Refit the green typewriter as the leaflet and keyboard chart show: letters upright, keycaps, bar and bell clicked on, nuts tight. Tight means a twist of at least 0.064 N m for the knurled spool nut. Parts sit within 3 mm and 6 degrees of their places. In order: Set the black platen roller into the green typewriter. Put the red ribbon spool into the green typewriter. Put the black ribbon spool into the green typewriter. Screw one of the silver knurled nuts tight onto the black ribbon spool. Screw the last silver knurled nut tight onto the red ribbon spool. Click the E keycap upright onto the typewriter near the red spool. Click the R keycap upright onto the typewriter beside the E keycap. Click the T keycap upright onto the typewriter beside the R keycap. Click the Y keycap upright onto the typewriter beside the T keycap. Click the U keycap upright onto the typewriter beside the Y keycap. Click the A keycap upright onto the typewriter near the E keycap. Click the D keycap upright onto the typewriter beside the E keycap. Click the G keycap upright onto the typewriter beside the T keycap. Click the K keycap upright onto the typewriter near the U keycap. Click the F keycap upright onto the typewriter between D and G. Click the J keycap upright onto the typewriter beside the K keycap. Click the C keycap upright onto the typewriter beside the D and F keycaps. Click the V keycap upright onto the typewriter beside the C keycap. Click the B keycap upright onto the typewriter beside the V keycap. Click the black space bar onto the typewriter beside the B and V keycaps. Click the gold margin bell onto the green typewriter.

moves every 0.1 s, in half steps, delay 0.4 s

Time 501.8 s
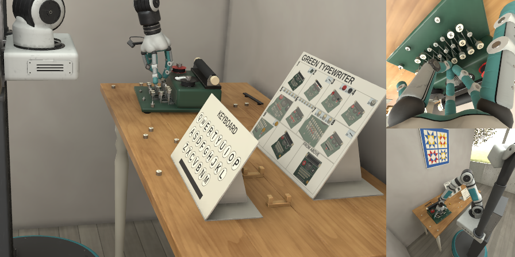C519 R480621740525597505595474518005t500491646i610464632m507509647r493508647l389464631e420481693

R504500500
R506500500
R506500500m498501500
R506500500r502502500
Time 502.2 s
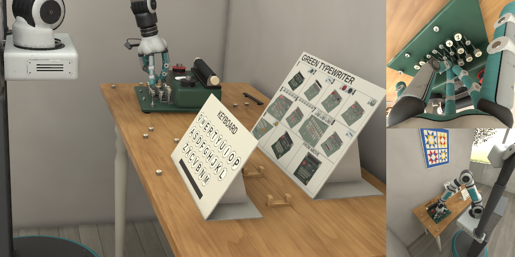C519 R478624742525597504595474518005t500490647i610464632m507508647r493508647l387463629e420482695

R504498498
R501494497r502503500
R502488490m499501500r501501500
R502484480
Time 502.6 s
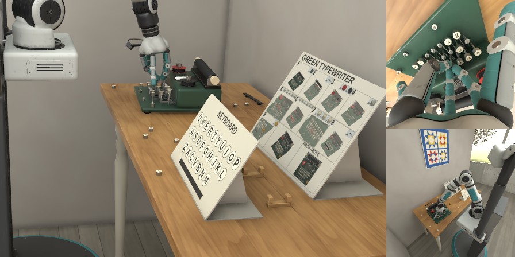C519 R479624743525597505595474518003t500490647i610464632m507507647r493506646l389464631e421482695

R502486480
hold
R498498496
hold
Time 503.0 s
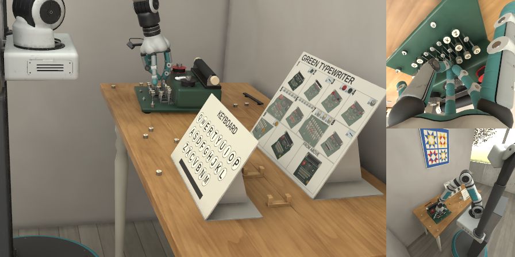C519 R480623742525597505595474518005t500490647i610464632m507508647r493509647l389464631e421481695

R499498498
R500500504
R497506512
R495510515
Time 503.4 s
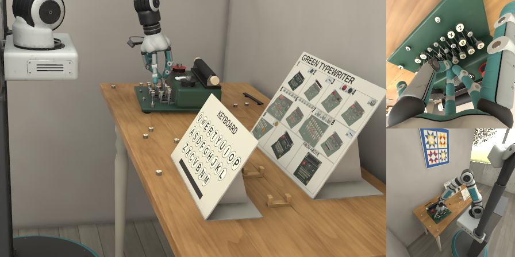C519 R481621740525597505595474518005t500490647i610464631m507509647r493508647l389464631e420480693

R497510508
R498508501
R499508498
R499510498
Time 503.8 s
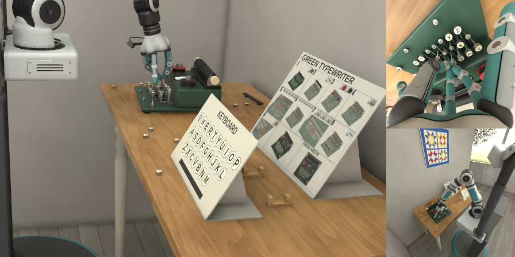C519 R480622742525597505595474518005t500490647i610464631m507509647r493508647l389464631e420481694

R497512497
R497512497
R498514496m499500500r502500500
R498508496r503500500
